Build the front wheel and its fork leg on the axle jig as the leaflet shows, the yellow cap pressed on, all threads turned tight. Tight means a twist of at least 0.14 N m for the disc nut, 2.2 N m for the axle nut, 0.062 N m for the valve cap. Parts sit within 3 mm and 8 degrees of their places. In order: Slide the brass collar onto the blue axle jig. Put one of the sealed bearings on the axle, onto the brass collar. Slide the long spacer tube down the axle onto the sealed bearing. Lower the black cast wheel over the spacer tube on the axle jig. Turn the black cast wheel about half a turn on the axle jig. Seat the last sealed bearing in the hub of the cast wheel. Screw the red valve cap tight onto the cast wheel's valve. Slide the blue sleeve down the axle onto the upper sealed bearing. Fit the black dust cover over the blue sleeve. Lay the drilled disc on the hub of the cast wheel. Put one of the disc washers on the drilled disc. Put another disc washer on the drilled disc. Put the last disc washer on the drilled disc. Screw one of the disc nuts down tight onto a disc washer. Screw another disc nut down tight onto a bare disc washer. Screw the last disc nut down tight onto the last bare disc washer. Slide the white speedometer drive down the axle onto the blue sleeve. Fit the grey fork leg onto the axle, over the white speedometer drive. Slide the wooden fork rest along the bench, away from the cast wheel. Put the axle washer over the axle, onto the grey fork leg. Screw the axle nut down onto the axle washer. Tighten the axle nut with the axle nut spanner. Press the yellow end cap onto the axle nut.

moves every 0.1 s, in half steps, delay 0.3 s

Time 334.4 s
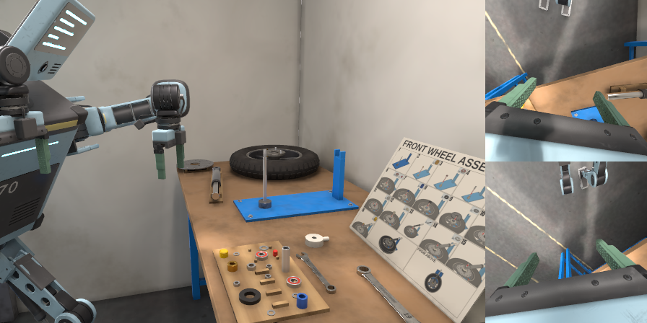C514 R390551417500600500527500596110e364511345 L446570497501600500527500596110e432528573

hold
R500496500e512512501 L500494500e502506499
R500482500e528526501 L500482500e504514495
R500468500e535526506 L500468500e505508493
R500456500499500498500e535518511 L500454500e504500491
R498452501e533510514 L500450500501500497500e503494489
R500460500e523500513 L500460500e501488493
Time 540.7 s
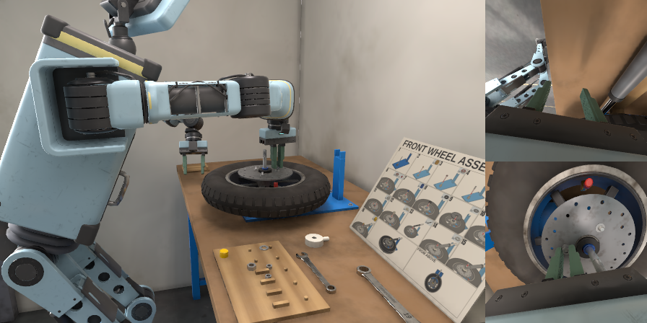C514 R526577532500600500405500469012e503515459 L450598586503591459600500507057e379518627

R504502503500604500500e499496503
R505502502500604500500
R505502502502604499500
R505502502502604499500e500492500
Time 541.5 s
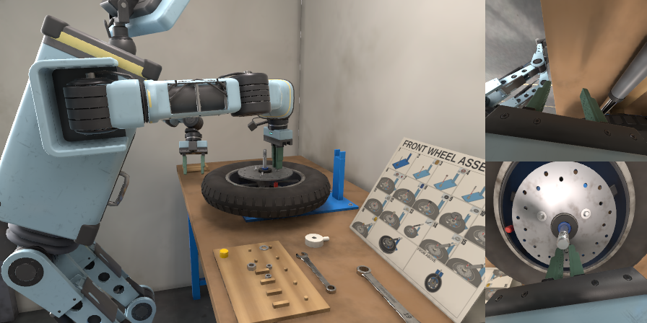C514 R526577532500600499468501595012e503513459 L450598586503591459600500507057e379518627

R504500498500602500500
R504500498499604498500
R504500498499604498500
R504500498500604500500e499492498
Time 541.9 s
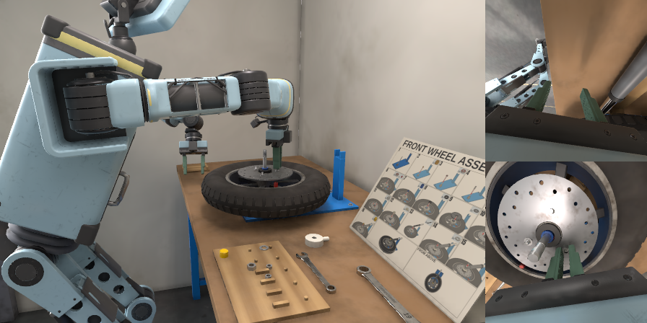C514 R526577532500600499544501590012e503512459 L450598586503591459600500507057e379518627

R504500498500596500500
R502500499499560498500
R504500498499522498500
hold
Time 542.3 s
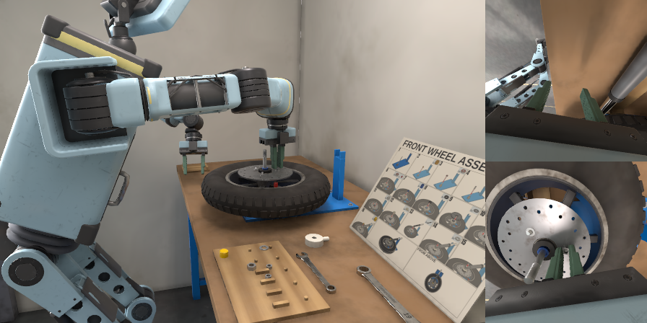C514 R526577532500600499595500533012e503511459 L450598586502591459600500507057e379518627

hold
R504500498499500498510
R504500498500500500508
hold
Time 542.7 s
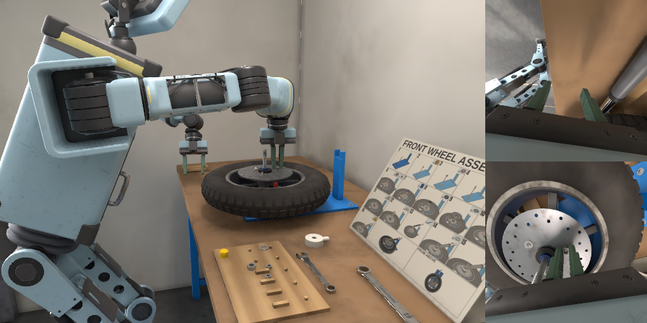C514 R526577532500600499600500507012e503510459 L450598586503591459600500507057e379518627

hold
R498500501499492498500
R498498501499478498500
R500498500500450500500
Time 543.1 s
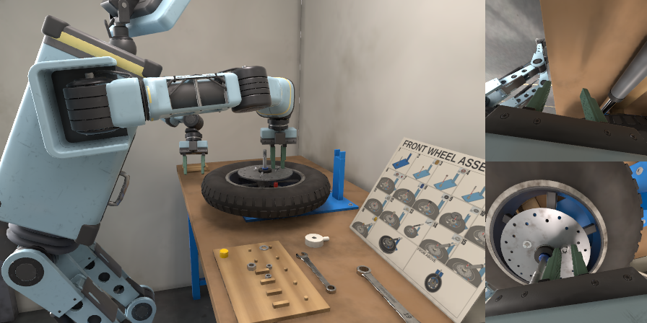C514 R527577531500600499600500506020e503511459 L450598586502591459600500507057e379518627

R500498500500418500500e501500502
R500500500500400500500
R499500503500394500500
R500502500500392500500e502506499
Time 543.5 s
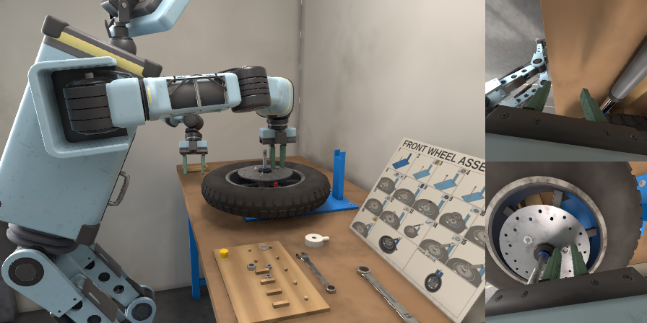C514 R526577532501600498596500526020e503511459 L450598586503591459600500507057e379518627

R500502500500392500500
R501500502500392500500
R501500502500392500500e501502502
R500500500500392500500
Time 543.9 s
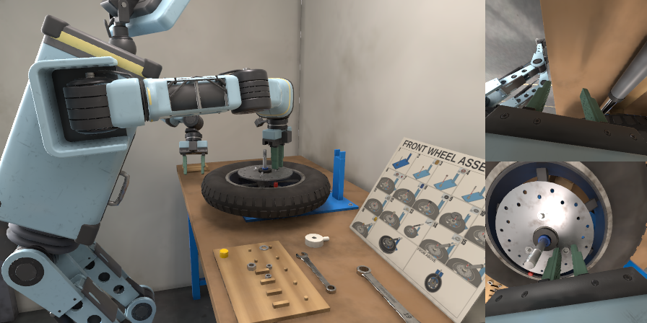C514 R526577532501600499549500587020e503512459 L450598586503591459600500507057e379518627

R500500500500392500500
R500500500500392500500
R500500500500390500500e500502500
R500502500500392500500
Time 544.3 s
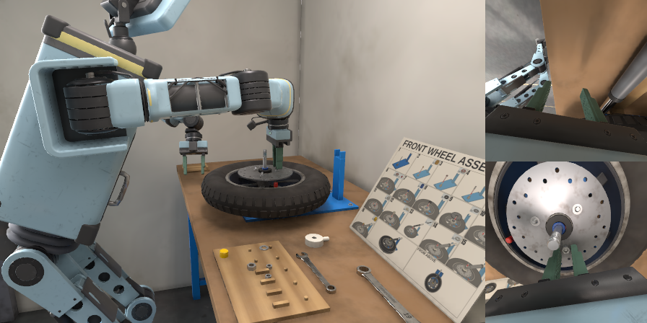C514 R526577532501600500469501595020e504513458 L450598586502591459600500507057e379518627

R498500501500392500500
R498502501500392500500e499502503
R500500500500392500500
R500500500500392500500
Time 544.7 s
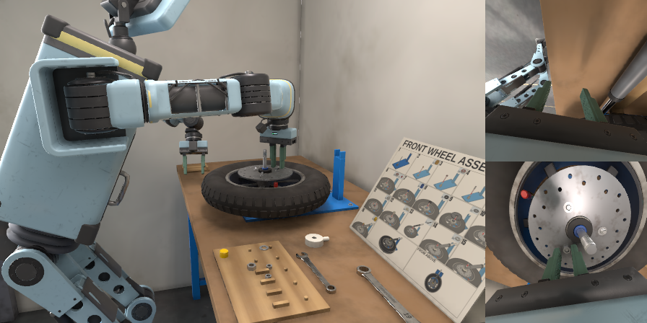C514 R527577532500600500409500542020e504514458 L450598586503591459600500507057e379518627

R500500500500392500500
R500500500500392500500e498498501
R500500500500392500500
R500500500502392499500
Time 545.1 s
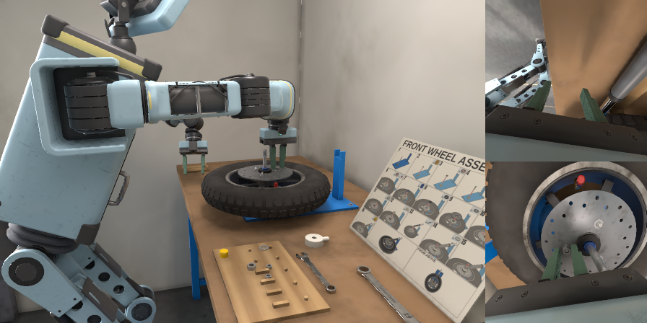C514 R526577532499600500408499462020e504515458 L450598586503591459600500507057e379518627

R500500500502392499500
R502500499500392500500e499498503
R500500500500390500500
R500500500500408500500
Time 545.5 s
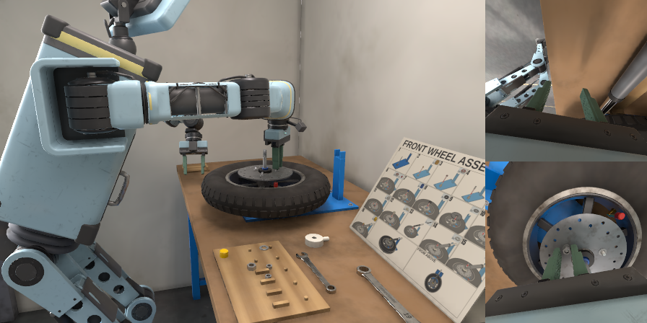C514 R526577532499600499466499406020e503516459 L450598586502591459600500507057e379518627

R500502500500438500500
R500504500500466500500
R500502500500486500500
hold
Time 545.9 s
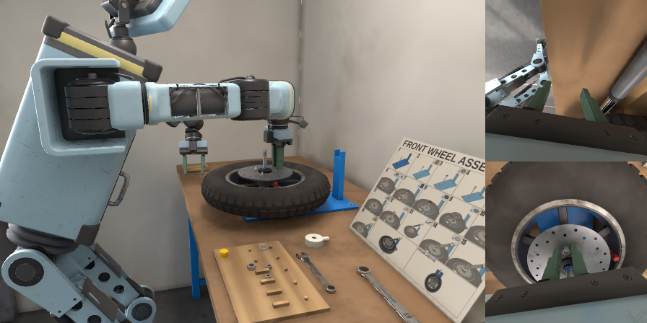C514 R526577532499600499542499409020e503516459 L450598586503591459600500507057e379518627

hold
R500500500500500500480
hold
hold
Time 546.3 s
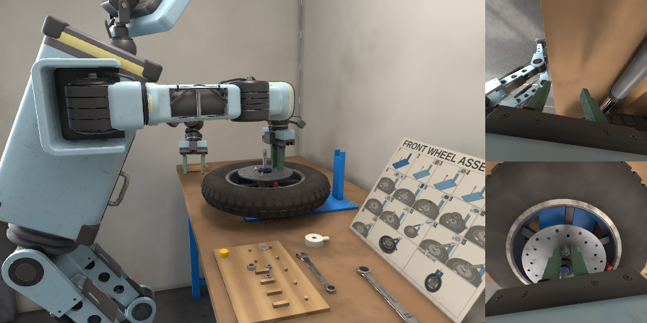C514 R526577532499600498556499417020e503517459 L450598586503591459600500507057e379518627

hold
R502500499500526500500e500492500
R500500500500568500500
R500500500499596498500
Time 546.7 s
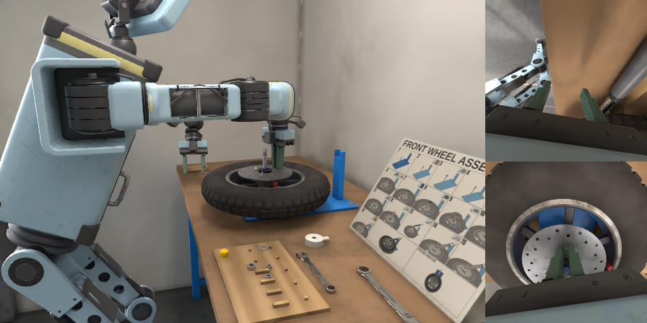C514 R526577532499600498556499417012e503517459 L450598586503591459600500507057e379518627

R500500500500604500500e501496497
R500500500500604500500
R500500500500606500500
R501500502500606500500e501496502
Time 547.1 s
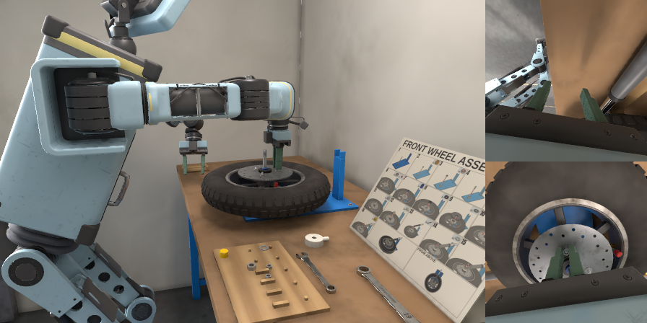C514 R526577532499600499515499401012e503516459 L450598586502591459600500507057e379518627

R501500502500606500500
R501500502500604500500
R501500502500604500500e500496500
R501500502500606500500
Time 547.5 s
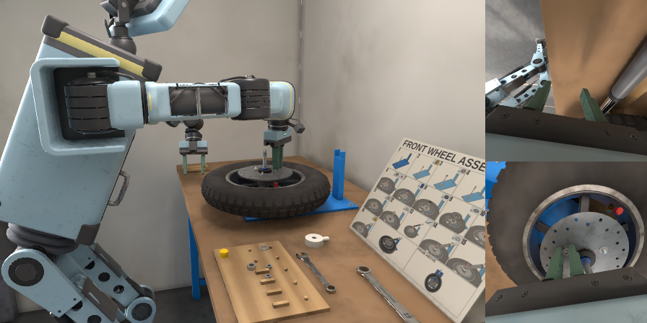C514 R526577532499600500439499421012e504516458 L450598586502591459600500507057e379518627

R502500504500606500500
R502500504500606500500e499494503
R504500503500606500500
R504500503500606500500
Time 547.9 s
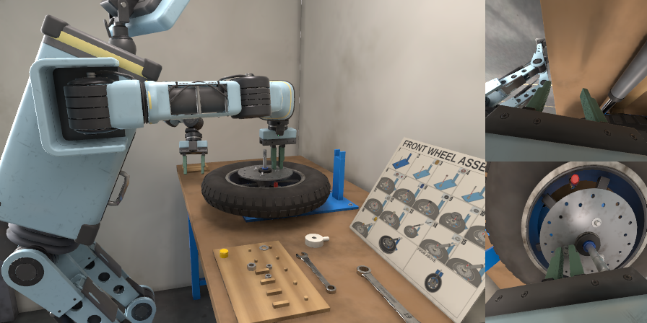C514 R526578532500600500401500489012e504515458 L450598586503591459600500507057e379518627

R504500503500606500500e498492501
R504500503502606499500
R504500503501604497500
R505500502499606498500e497496504
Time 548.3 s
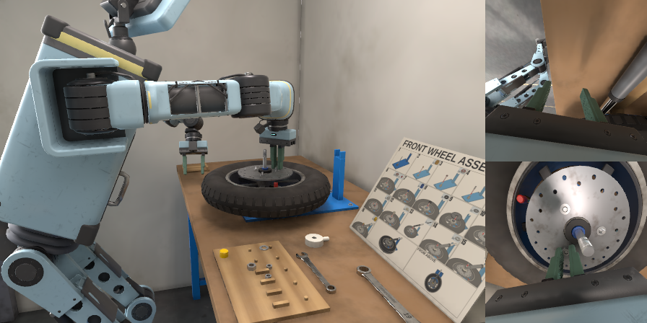C514 R526578532500600500423500564012e504515458 L450598586503591459600500507057e379518627

R505500502500606500500
R504500500502606499500e501492502
R504500500501606497500
R504500500499606498500
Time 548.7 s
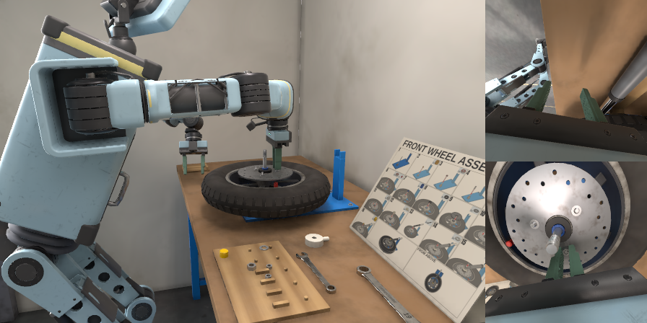C514 R526578532500600499493501600012e503513459 L450598586503591459600500507057e379518627

R504500500500606500500e497492504
R504500500500606500500
R504500498499606498500
R504500498499582498500
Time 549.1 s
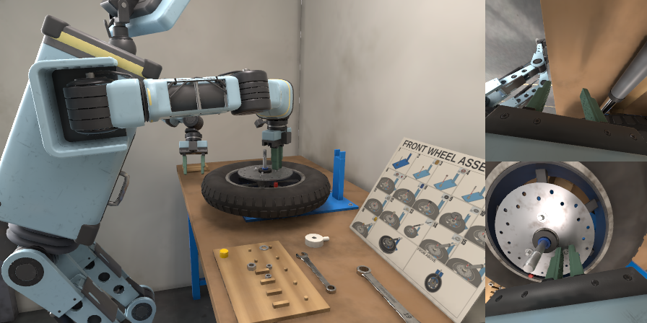C514 R526578532501600499567501575012e503513459 L450598586503591459600500507057e379518627

R504500498500538500500
hold
hold
R502500499499500498510
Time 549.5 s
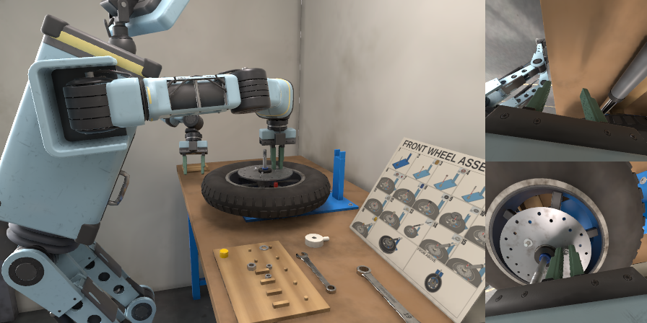C514 R526578532500600499599500510012e503512460 L450598586503591459600500507057e379518627

R502500499499500498508
hold
hold
R500498500500496500500
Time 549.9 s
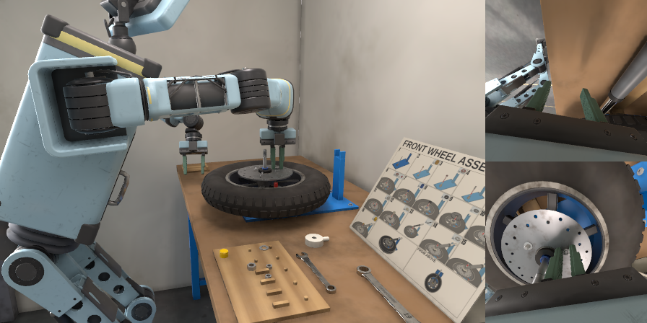C514 R526578532501600499600500506021e503512460 L450598586502591459600500507057e379518627

R500496500500484500500
R500494500500466500500e500492500
R500496500500434500500
R500498500500406500500
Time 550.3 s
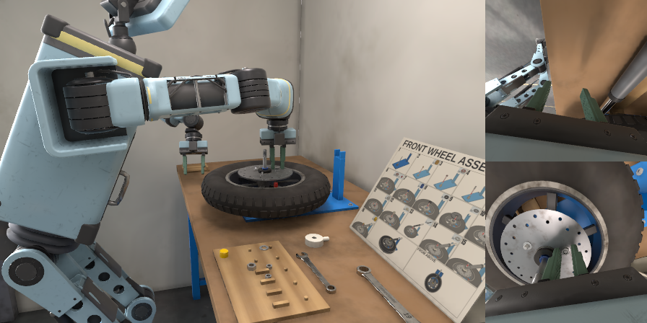C514 R526578532501600499600499507020e503511460 L450598586502591459600500507057e379518627

R500500500500394500500e502504499
R502500499500392500500
R500500500500392500500
R500502500500392500500e502504499
